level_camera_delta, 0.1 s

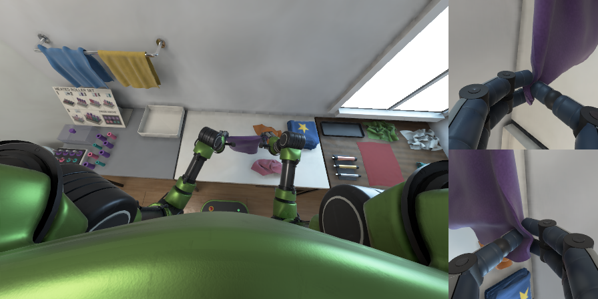R 220 728 398, -22 62 75, 2 -77 64, 0, tips 0 -9 145, 12 7 147, -12 7 147. L 6 729 407, 29 62 73, -2 76 -65, 0, tips 0 16 143, 12 1 145, -12 0 146. Base. Head 3 66. Camera 1826, 0 91 41, 100 0 0

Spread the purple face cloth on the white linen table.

R502500500500500500500t500525485i500478489m500479489 L501500500500500500500t500481491i500515492m500517490 B493555500
